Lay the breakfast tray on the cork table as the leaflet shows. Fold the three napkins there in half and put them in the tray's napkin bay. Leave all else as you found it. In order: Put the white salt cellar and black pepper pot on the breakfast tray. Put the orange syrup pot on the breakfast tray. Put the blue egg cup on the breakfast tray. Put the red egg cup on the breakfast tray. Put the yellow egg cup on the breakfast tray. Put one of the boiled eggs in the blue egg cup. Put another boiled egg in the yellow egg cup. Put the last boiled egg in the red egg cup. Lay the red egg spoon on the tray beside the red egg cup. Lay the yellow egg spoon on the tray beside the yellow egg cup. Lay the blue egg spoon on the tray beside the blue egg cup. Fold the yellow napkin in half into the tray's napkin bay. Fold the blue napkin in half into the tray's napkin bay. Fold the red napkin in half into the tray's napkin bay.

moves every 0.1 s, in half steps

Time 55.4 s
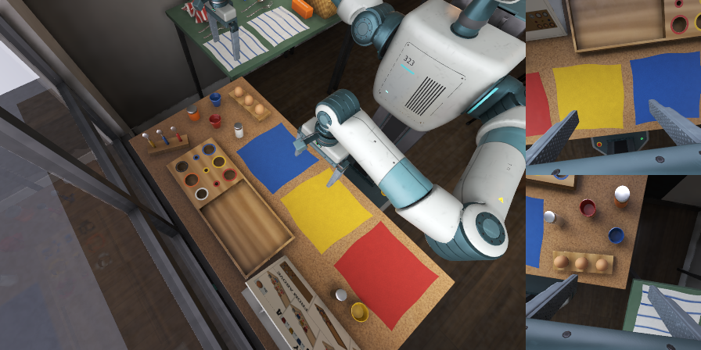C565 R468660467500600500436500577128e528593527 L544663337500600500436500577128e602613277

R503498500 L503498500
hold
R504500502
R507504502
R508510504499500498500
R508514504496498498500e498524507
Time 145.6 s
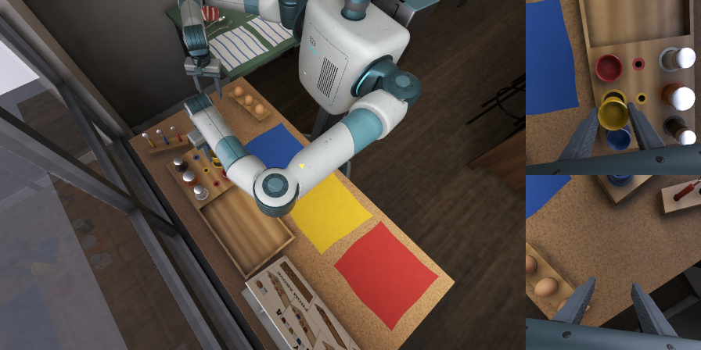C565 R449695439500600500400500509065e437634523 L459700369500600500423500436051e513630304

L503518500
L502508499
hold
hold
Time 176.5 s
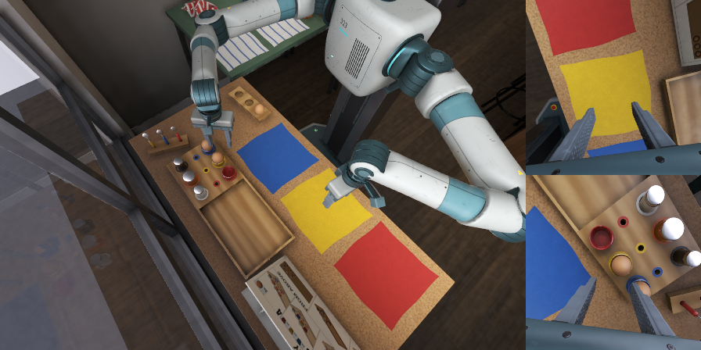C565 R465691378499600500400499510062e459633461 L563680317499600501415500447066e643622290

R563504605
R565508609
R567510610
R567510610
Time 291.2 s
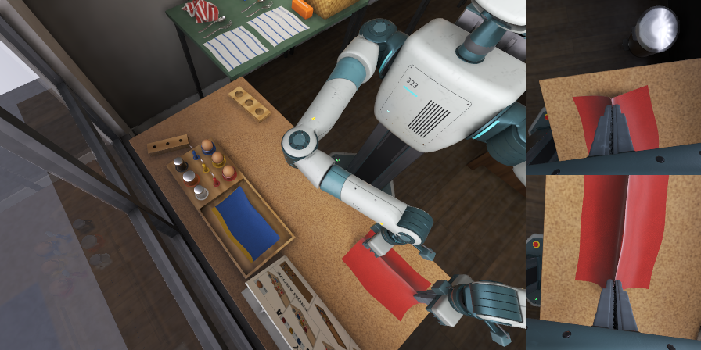C565 R592704286500600500422499437002e532644345 L625704247500600501423500437002e709631239

R502438503502500499500 L500436503
R501438502e500446493 L501436502e499478496
R501436502e498428491 L500438503
R500436503 L500438503
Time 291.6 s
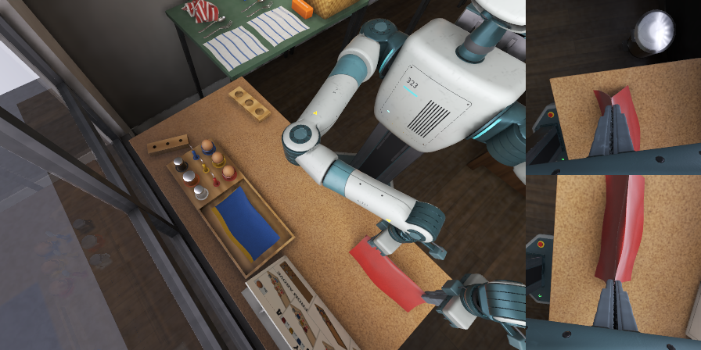C565 R592694286500600500422500437002e531636344 L625694247500600501423500437002e709628239

R501438504 L500438503497500500500e498484497
R501440504 L500440503e497480500
R500446503e502452499 L500446503e496484498
R500454503e502450499 L501456504e494484499
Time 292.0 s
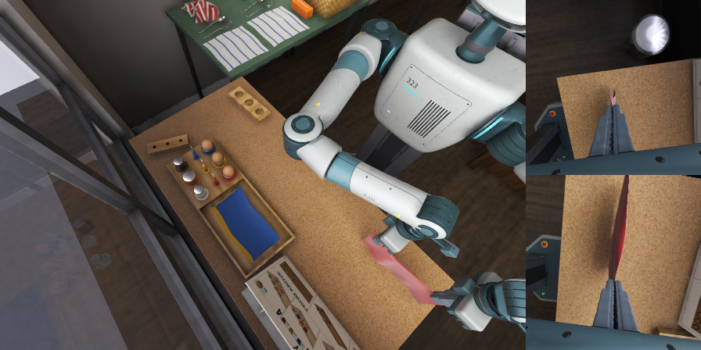C565 R592684286500600500422500437002e531627344 L625684247500600500423500437002e709625239

R500462503e502452499 L501462502e494490499
R501472502e501464502 L501472502
R500482503e502480499 L500480503e500496500
R500490503
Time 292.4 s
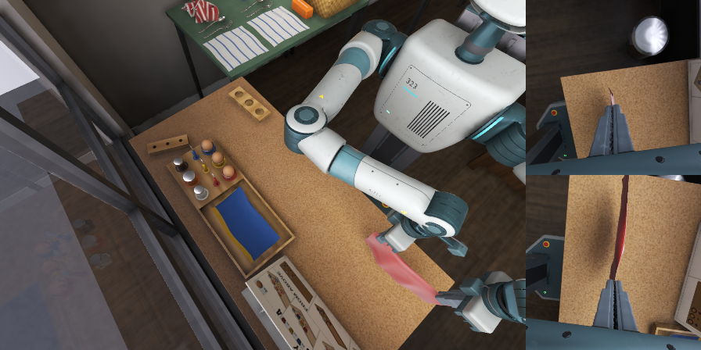C565 R593679286500600500422500437002e531620344 L625679247500600500423500437002e708624239

hold
hold
hold
hold
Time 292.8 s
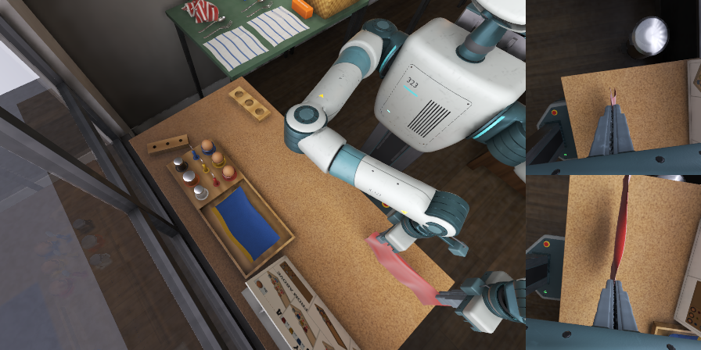C565 R592679286500600500422500437002e531620344 L625679247500600500423500437002e708623239

R499498506 L498498504
R496498508 L496496508
R490498513 L490496513
R483496518 L485496517
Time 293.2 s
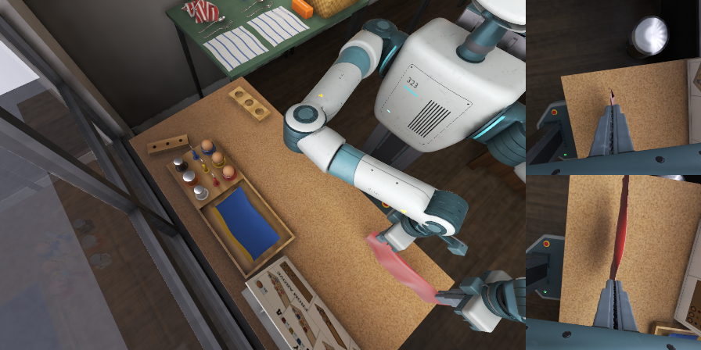C565 R592679287500600500422500437002e530620344 L624679248500600500423500437002e707623239

R477496523498500501500 L477498523
R472496529 L472498529
R464498535 L464496535500500503500
R459498542 L459496539
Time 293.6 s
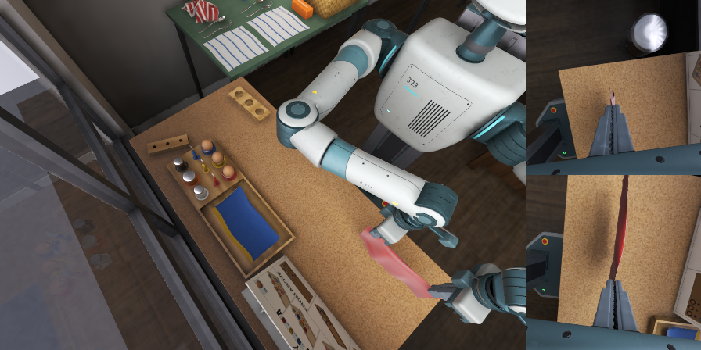C565 R587678291500600499422499437002e525620348 L620678251500600499423500437002e702623237

R452498546500500503500 L452496546500502503500
R447496553 L444496552
R439496559 L438494560498500501500
R431496565500502503500 L431494565497500502500
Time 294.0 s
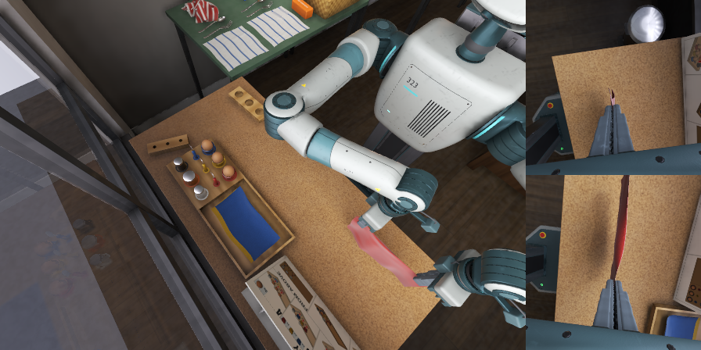C565 R579678299498600499422498437002e517620356 L611678259499600499422499437002e691623234

R426496571 L425494570498500504500e397488488
R420494576498500501500 L420494574
R417494579498500501500 L417494579498500504500
R414494581498500504500 L414494581
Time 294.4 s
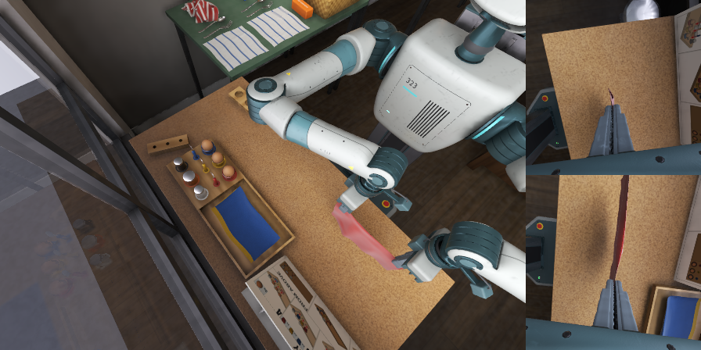C565 R566678310498600498422497437002e506621369 L598678271497600498422497437002e673621232

R413496584e438498600 L412496582498500504500
R413496584e442498605 L412496582
R413496584500500503500e447498608 L413496584498502504500
R413496584498500504500 L413494584498502504500
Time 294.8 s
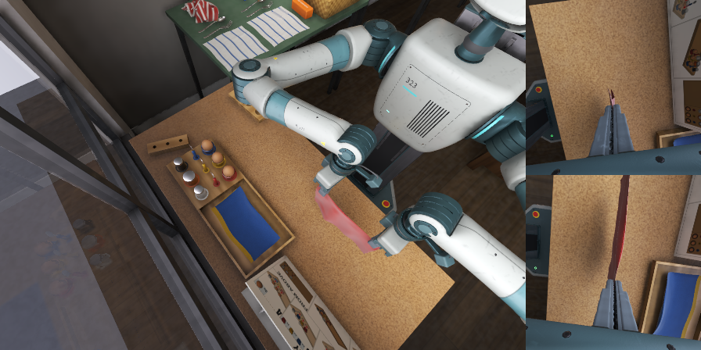C565 R551677324496600497422495437002e496620387 L583677284496600497422495437002e651619234

R412496582 L412494582
R412496582498500504500 L411494581498500504500
R410496579 L408494578498500504500
R407496576498500504500 L406496574496500505500e385488550
